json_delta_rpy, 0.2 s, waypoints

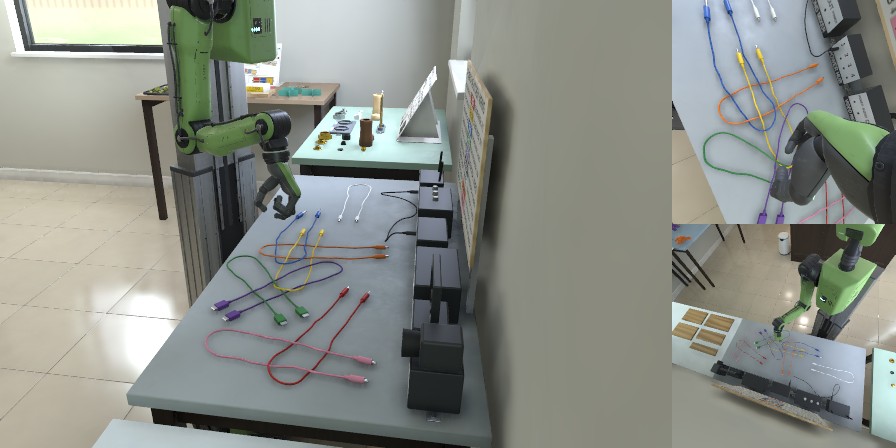R 344 -225 154, -16 -58 -80, 49 66 -58, 11, tips 18 28 107, 17 66 107, 6 43 74, -10 41 66. Base. Camera 1192 -1073 663, -55 73 -41, 80 60 0

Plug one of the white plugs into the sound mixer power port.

{"arm": {"position": {"x": -4.6, "y": -0.4, "z": 1.6}, "rotation": {"roll": -0.1, "pitch": -0.1, "yaw": 0.0}, "grip": 0.13, "thumb": {"thumb_x": -0.6, "thumb_y": -0.8, "thumb_z": -0.5}, "index": {"index_x": -0.2, "index_y": 0.2, "index_z": -0.1}, "middle": {"middle_x": 0.0, "middle_y": 0.2, "middle_z": -1.1}, "ring": {"ring_x": 0.0, "ring_y": 0.0, "ring_z": 0.1}}, "base": {"forward": 0.9, "left": 0.0, "turn_left": 0.5}}
